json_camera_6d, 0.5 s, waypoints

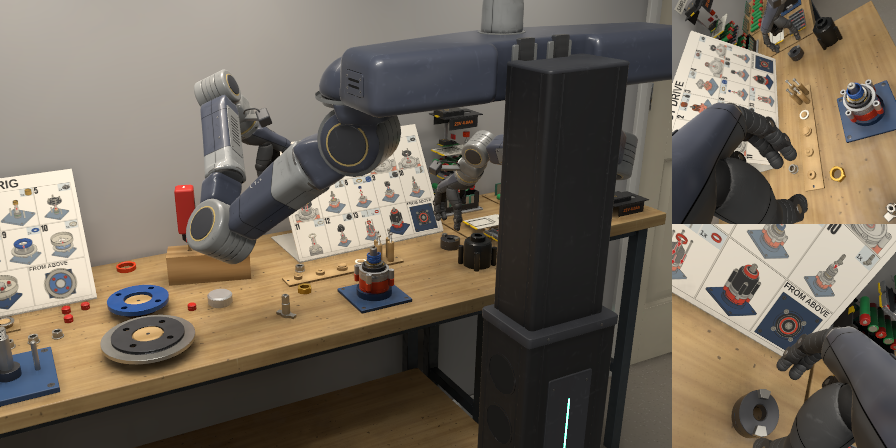R 284 -10 1888, 3 94 34, -35 -31 89, 66, tips 15 7 124, 24 87 126, 6 87 126, -10 40 66, -21 39 60. L -122 -80 1536, 3 93 36, -73 26 -63, 32, tips 15 -24 125, 24 -70 125, 6 -71 125, -10 -40 66, -21 -39 60. Base. Camera 743, -2 -93 -36
{"right": {"position": [0.284, -0.010, 1.888], "rotation": [-0.936, 0.148, -0.320, -0.351, -0.305, 0.885], "gripper": 0.066, "thumb": [0.015, 0.007, 0.124], "index": [0.024, 0.087, 0.126], "middle": [0.006, 0.087, 0.126], "ring": [-0.010, 0.040, 0.066], "little": [-0.021, 0.039, 0.060]}, "left": {"position": [-0.122, -0.080, 1.536], "rotation": [0.683, 0.244, -0.688, -0.730, 0.264, -0.631], "gripper": 0.032, "thumb": [0.015, -0.024, 0.125], "index": [0.024, -0.070, 0.125], "middle": [0.006, -0.071, 0.125], "ring": [-0.010, -0.040, 0.066], "little": [-0.021, -0.039, 0.060]}, "base": [0.000, 0.000, 0.000]}

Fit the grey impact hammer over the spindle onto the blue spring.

{"right": {"position": [0.286, 0.002, 1.895], "rotation": [-0.937, 0.152, -0.315, -0.348, -0.312, 0.884], "gripper": 0.065, "thumb": [0.015, 0.007, 0.124], "index": [0.024, 0.087, 0.126], "middle": [0.006, 0.087, 0.126], "ring": [-0.010, 0.040, 0.066], "little": [-0.021, 0.039, 0.059]}, "left": {"position": [-0.122, -0.079, 1.535], "rotation": [0.683, 0.243, -0.689, -0.730, 0.264, -0.631], "gripper": 0.032, "thumb": [0.015, -0.024, 0.125], "index": [0.024, -0.070, 0.125], "middle": [0.006, -0.071, 0.125], "ring": [-0.010, -0.040, 0.066], "little": [-0.021, -0.039, 0.059]}, "base": [0.000, 0.000, 0.000]}
